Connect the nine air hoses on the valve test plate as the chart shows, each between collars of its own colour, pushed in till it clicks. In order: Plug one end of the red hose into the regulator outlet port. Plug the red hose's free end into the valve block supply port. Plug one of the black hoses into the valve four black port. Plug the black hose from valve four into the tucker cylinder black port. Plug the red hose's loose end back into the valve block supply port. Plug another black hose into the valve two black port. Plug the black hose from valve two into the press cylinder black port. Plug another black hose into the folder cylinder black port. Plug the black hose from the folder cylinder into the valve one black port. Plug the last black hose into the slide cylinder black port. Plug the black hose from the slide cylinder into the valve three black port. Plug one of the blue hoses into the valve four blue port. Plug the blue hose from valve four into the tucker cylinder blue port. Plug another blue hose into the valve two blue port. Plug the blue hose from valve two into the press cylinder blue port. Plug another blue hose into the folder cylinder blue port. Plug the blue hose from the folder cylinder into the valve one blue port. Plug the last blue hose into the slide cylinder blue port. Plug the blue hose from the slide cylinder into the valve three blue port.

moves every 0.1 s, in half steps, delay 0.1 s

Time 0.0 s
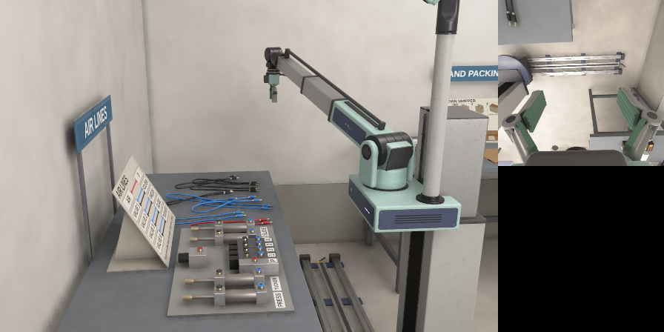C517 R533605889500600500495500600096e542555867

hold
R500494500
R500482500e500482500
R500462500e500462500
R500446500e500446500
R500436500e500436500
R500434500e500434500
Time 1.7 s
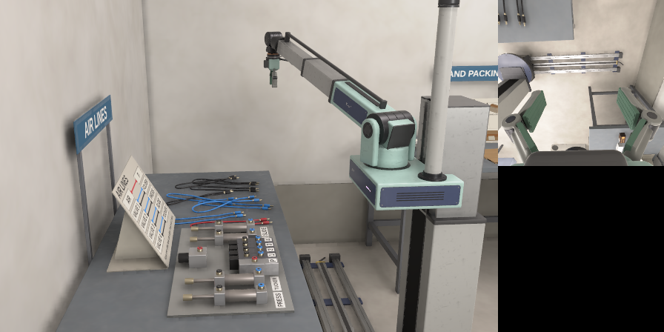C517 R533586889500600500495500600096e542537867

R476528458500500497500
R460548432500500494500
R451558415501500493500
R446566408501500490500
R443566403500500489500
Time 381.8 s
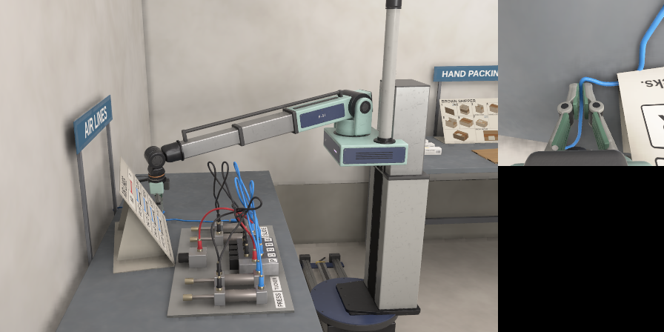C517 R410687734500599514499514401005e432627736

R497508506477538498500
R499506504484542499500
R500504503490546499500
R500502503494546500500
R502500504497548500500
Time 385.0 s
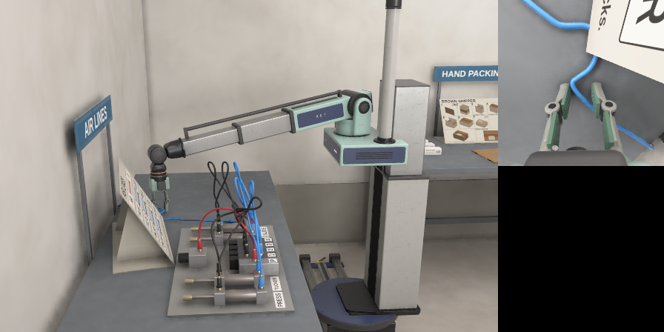C517 R411689735501600497408500461030e433628745

R498500476500510500500
R499500472500512500500
R501500470500512500500
R502500474500510500500
R504502476500508500500
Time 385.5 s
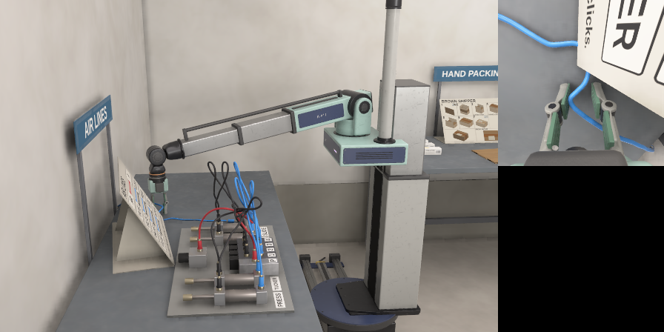C517 R411689730501600497405500469030e433628741

R504502481
R504502487
hold
R503500497
hold
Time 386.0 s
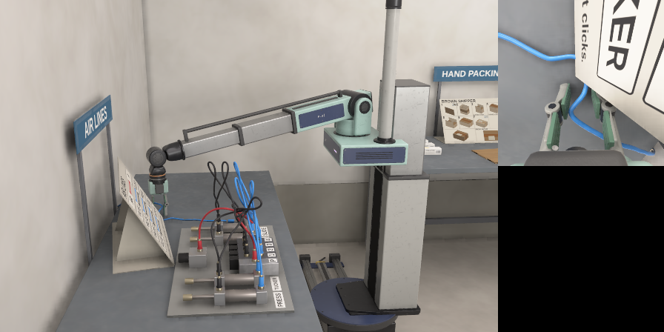C517 R411689727501600497404500471030e434628738

hold
hold
R500498497500500500470
hold
R501498496
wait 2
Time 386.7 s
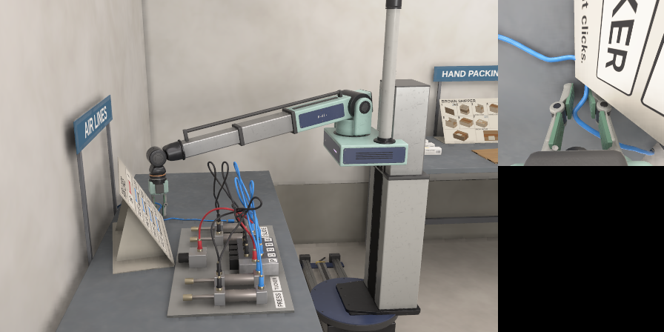C517 R411689727501600496404500471005e434628738

R501500499
hold
hold
hold
R499500501500488500500
R497498503499476499500
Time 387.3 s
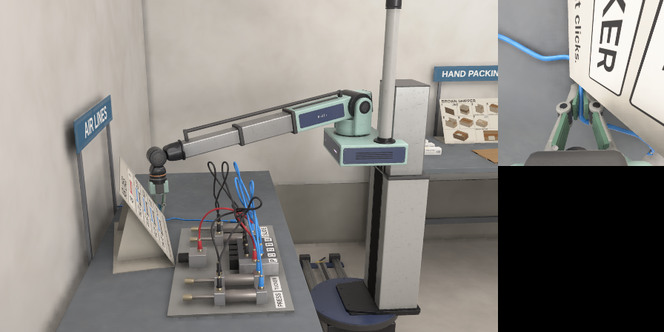C517 R411689727501600497404500471005e434628737

R496498502499464499500
R496498502499458499500
R494500503499454499500
R494500503499454499500
R493500504497454497500
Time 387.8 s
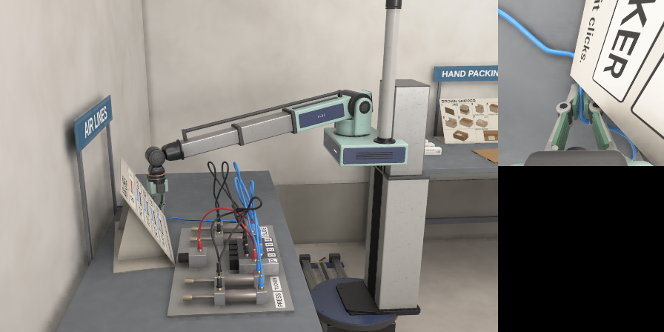C517 R411688727502600496416500445005e432628738

R495498506497456497500
R495498506494458495500
R496498504493460493500
R494500503494462492500
R494500503494462492500
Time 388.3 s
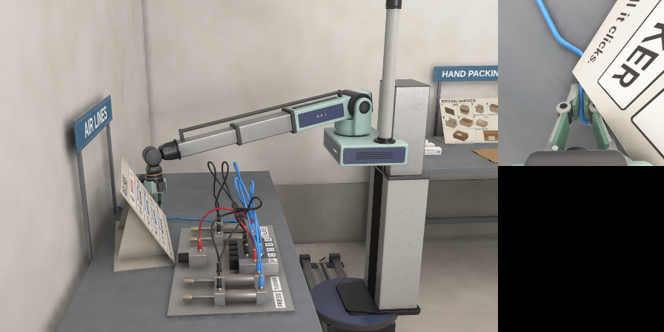C517 R409688728508599493440499420005e428628740

R496500504495464490500
R496498504495464490500
R497498506498464490500
R496498504500462489500
R497500503500462489500
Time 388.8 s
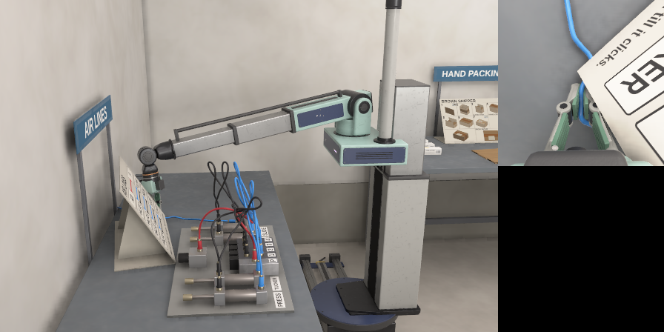C517 R408688729515599491459498409005e423628742

R497500503501462490500
R497500503503464491500
R497500503505466494500
R497500503506468497500
R499500501506468500500
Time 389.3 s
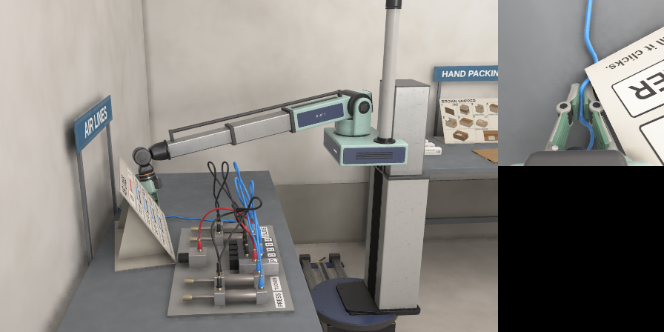C517 R408688729522597494485497401005e419629741

R499500501506468500500
R499500501506468500500
R500500503506470500500
R500500503506474500500
R500500500504482501500
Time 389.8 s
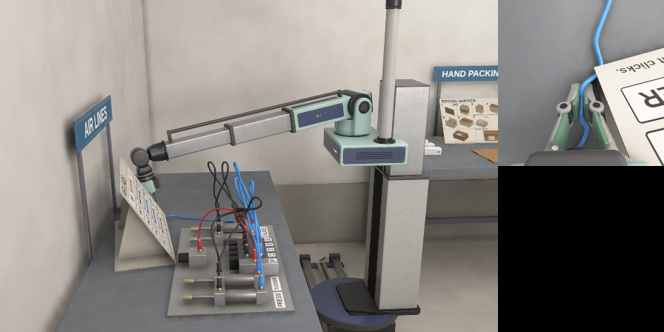C517 R407688730523597499504498400005e418629738

hold
R500502500
hold
hold
hold
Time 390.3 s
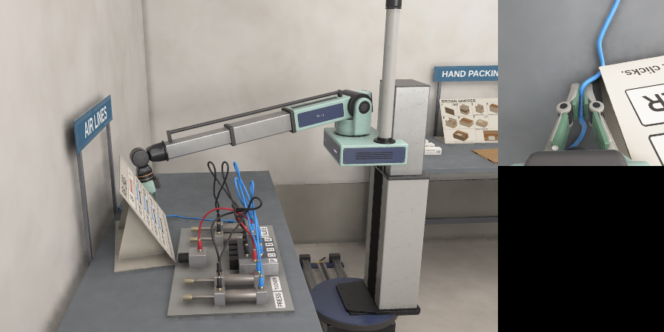C517 R407688730523597500510498400005e418629738

R500500503507498501500
R499498504510498501500
R499498507511498502500
R499498507511498502500
R499500507511498502500
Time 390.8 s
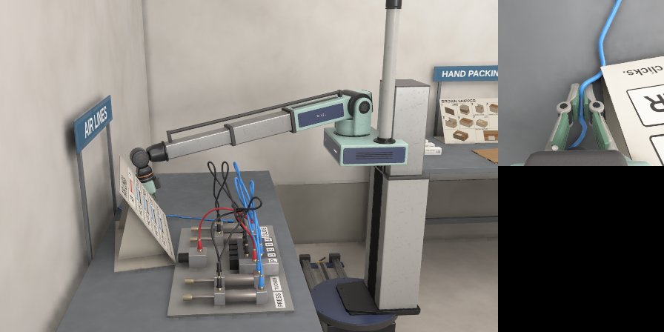C517 R407688730522597504510501400005e418629737

R499500507511498502500
R499500507514498502500
R499500507514498502500
R499498504513498501500
R499498504511498502500
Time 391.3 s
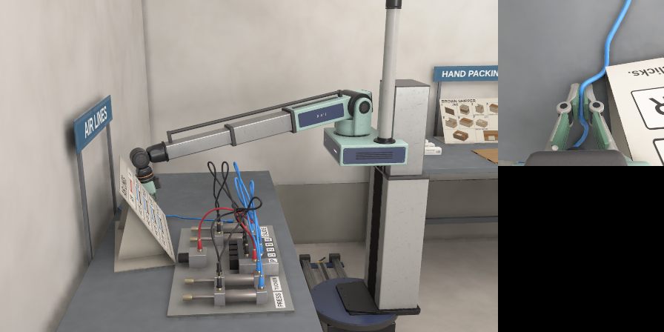C517 R407688732520597512510510401005e419629734

R499498504509498503500
R499500507509500503500
R499500504509500503500
R499500504507500501500
hold
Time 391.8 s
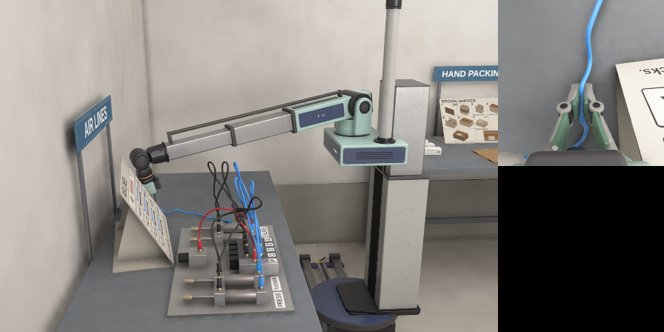C517 R407687733519597517510516402005e419629732

hold
hold
R503500511494502500500
R509500522486504500500
R514500538479508505500
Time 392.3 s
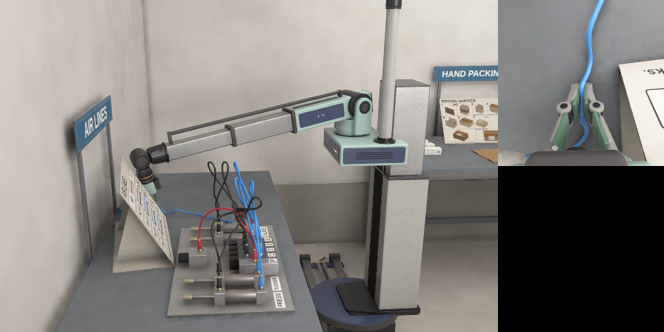C517 R407687735519597514509512401005e420628735

R518500545476512511500
R521500550479522513500
R526500554485530516500
R530500559492536514500
R534500560498542514500
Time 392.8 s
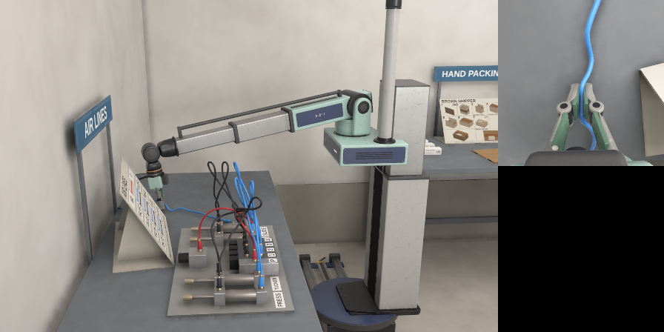C517 R412687747510600499489500401005e429627753

R537500560499544510500
R539500558502546507500
R538500555503546506500
R540502551503548506500
R541502550502548504500
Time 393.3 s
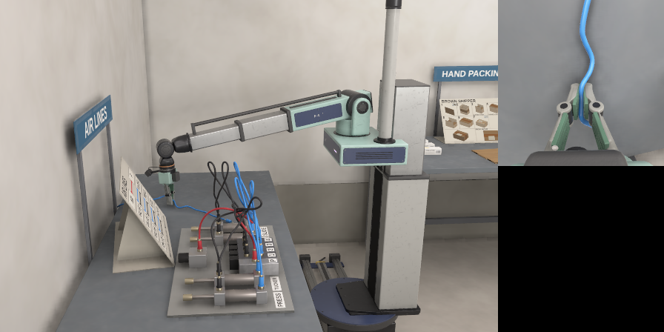C517 R421688759503600498456500410005e442627765

R541502547501546501500
R541500541500546500500
R538500536500546500500
R536500531500544500500
R535498527501538499540
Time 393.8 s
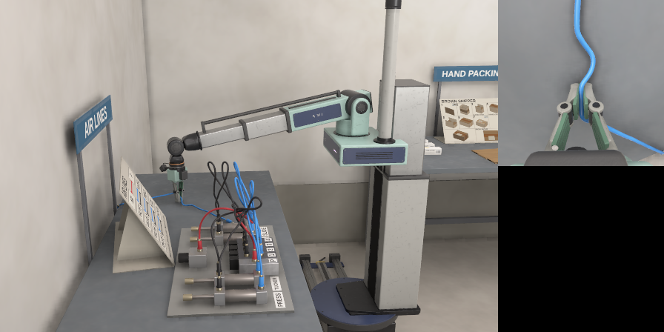C517 R426688766502600497431499427005e450627773

R530498517501528499540
R512498508500516500540
R501502501500510500540
R500500500500506500534
R500494500500506500500
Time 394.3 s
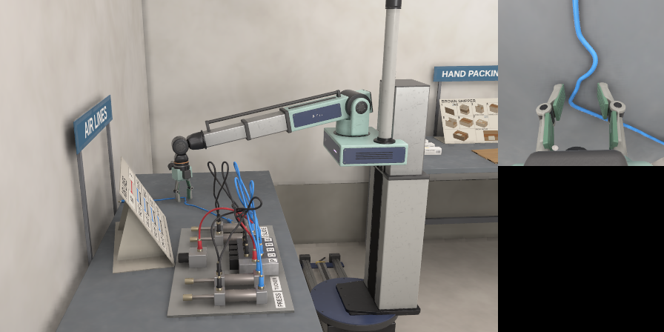C517 R431688769502600497422500438063e453627775

R500488500500506500500
R500468500500508500500
R503446500500510500500
R507424496500518500500
R514412491500526500500
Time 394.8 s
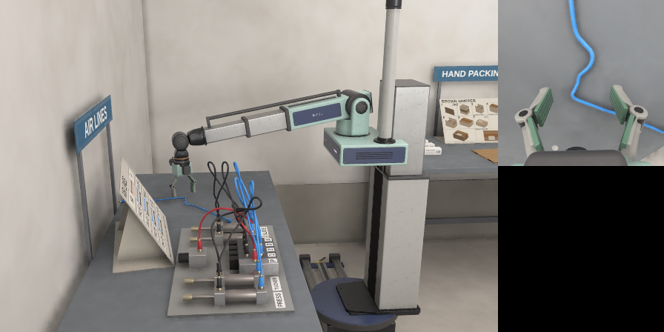C517 R431680769502600497417500444080e454620775

R522410485500536500500
R526422481500540500500
R521448484500530500500
hold
hold
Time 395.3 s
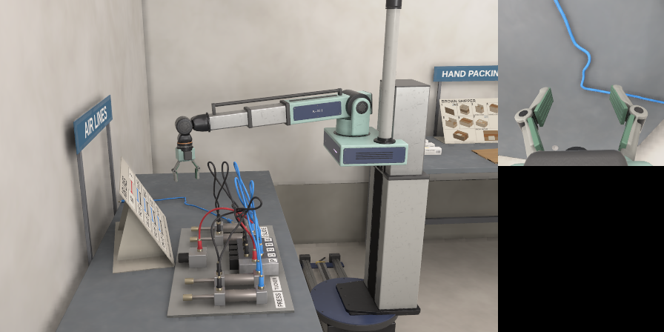C517 R435665766501600497407500464080e459607773

R500500500
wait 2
R504496496501510501460
R508492491504520501460
R514492485509532503460
R518496481511540502500
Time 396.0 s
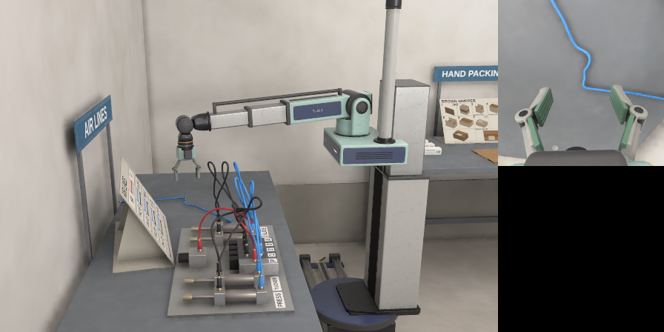C517 R436665765500600498405500470077e460606771

R519500480514544502460
R521502478513546501479
R521502478513546501500
R519504477513546498500
R521504478513546498500
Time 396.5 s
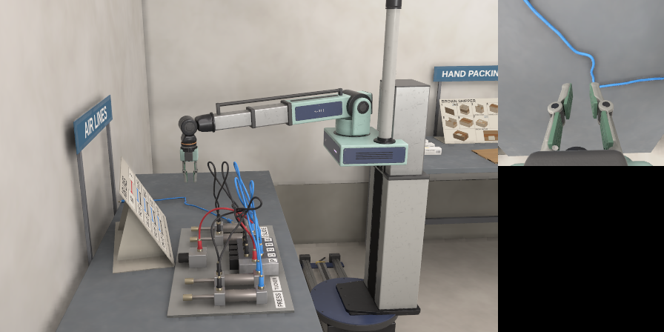C517 R441665760500600508400500506025e464606762

R521504478513546498500
R521504478513546498500
R521504478513546495500
R519506477513546495500
R522506477513546493500
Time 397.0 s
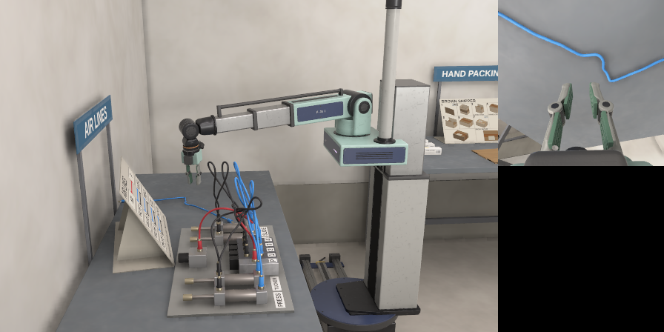C517 R444665756506599516407500536025e465608754

R522504477513546493500
R521504478510546493500
R521504478510546493500
R522506477508546491500
R522506477510546490500
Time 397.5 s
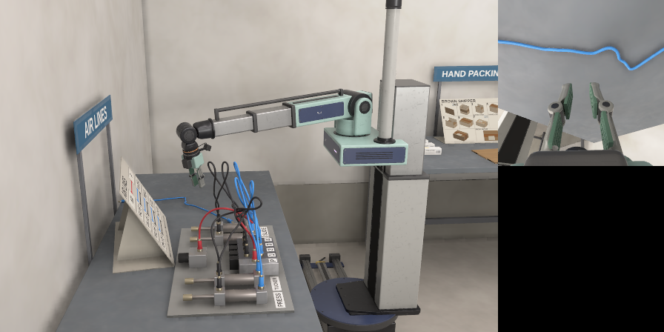C517 R449667751517596520425500566025e462610748

R520506475508546488500
R522504477508546488500
R522504477508546488500
R522506477505546489500
R520506475505546489500
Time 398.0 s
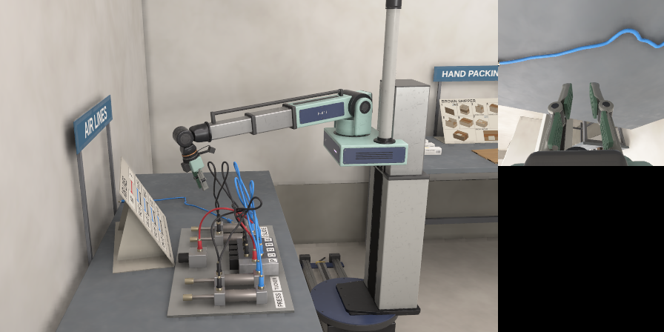C517 R454668746531593518451500587025e459612745

R520506475504546487500
R520504475504546487500
R520506475502546486500
R520506475502546486500
R520506475500546486500
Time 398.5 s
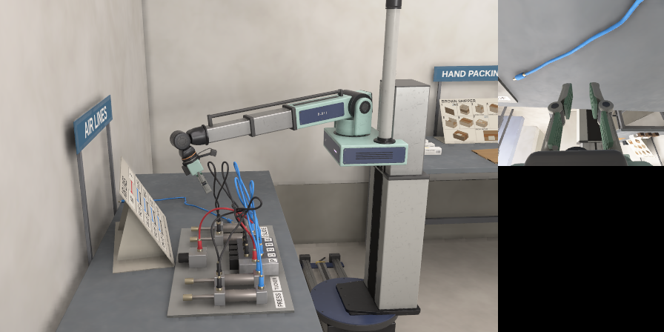C517 R458669740544589508483500599025e456616745

R519504474500546486500
R520506473498546487500
R520506473498546487500
R520508473498546487500
R520508473497546486500
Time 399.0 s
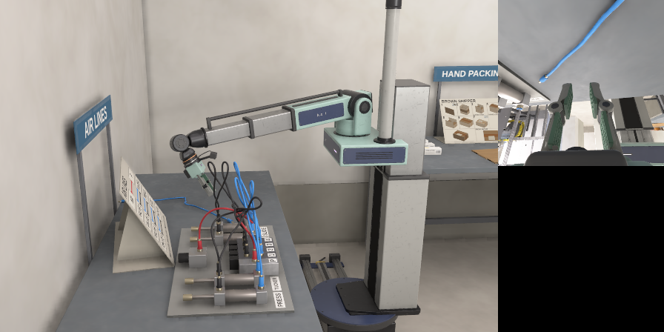C517 R463670735552585491518500598025e457619749

R520508473495548487500
R520508473494548486500
R520510473493546487500
R519512471493546487500
R520514470491546489500
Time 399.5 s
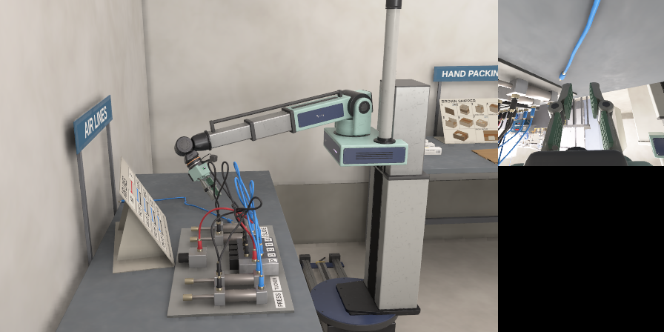C517 R468673728553578467553500585025e461624755

R520514470491546489500
R522516468491544492500
R520520470491538492500
R520528473494530495500
R518532475496520496500
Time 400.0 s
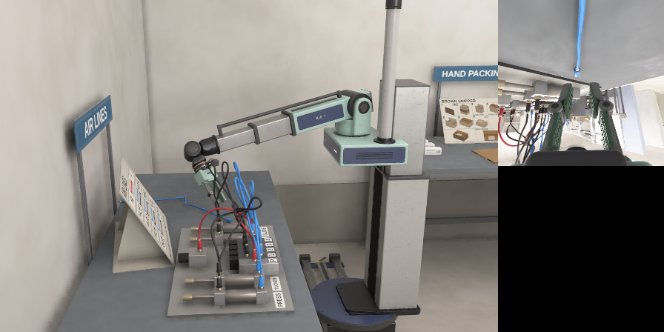C517 R472676722546573449575500567025e470630759

R512526484496512499500
hold
hold
R500500500
hold
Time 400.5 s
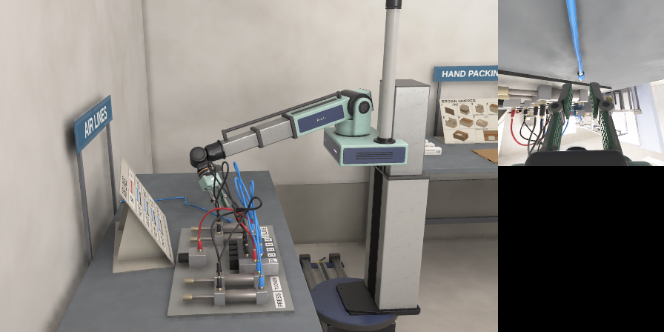C517 R474680720543571444579500561025e472633759

hold
R512506484
R525512468
R535518454499500499500
R535522454
R525530468
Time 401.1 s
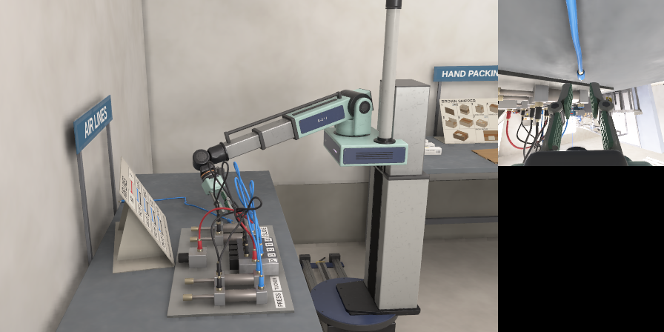C517 R478682713543570444579500561025e476636754

R514534483
R504530496
R501520499
R500510500
hold
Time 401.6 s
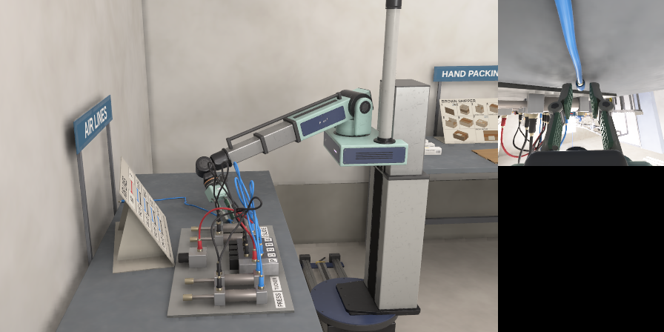C517 R480688711543570443579500561025e478641752

hold
R500500500500500500475
hold
hold
hold
hold
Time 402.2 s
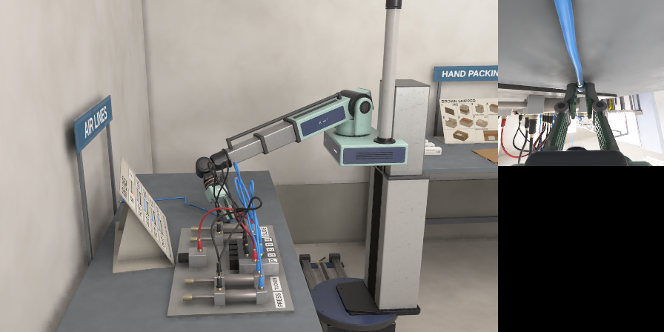C517 R480688711543570443579500561011e478641752

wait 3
R499474504
R500444508
R503408511503498503500
R507386513506496503500
R514376511512490508500
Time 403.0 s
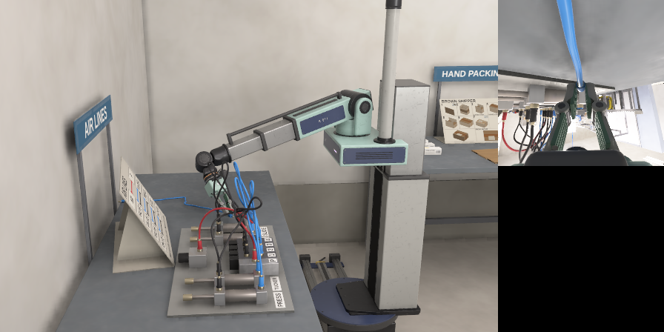C517 R480678712543571444579501561011e479629753

R524380509517484514500
R533398503522478521500
R537420499526476525500
R537442496528474526500
R538458492526474528500
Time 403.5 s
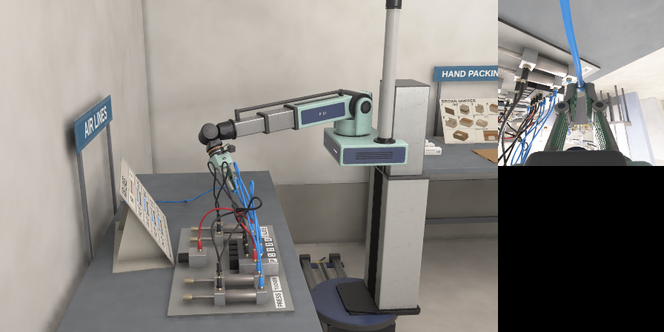C517 R486655714539583461570501571011e488604745

R538472489525474529500
R536480488524474530500
R535488486524474530500
R535492483522474532500
R535498481521474533500
